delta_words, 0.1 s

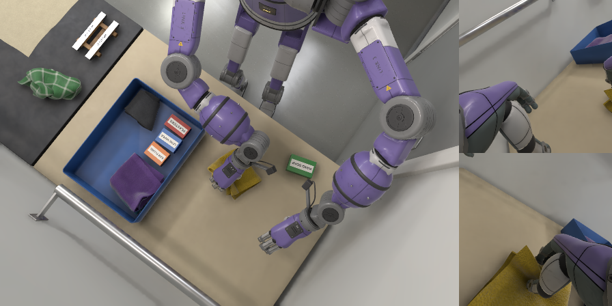R -5 1274 99, -3 100 -2, -78 -3 -63, 16, tips 15 33 124, 21 65 125, 4 63 125, -13 62 121. L 128 1175 -61, -21 97 -14, 80 26 54, 66, tips 15 -6 124, 21 -87 125, 4 -87 125, -13 -87 122. Base. Camera 1302, 0 99 15, 100 0 0

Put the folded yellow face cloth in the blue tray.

R right 2 down 1 away 2 tipnear 1 tipleft 1 close 16t503528489i499484495m500491497r500496500 L right 0 open 1t500501500i500500500r500500500 B500500500
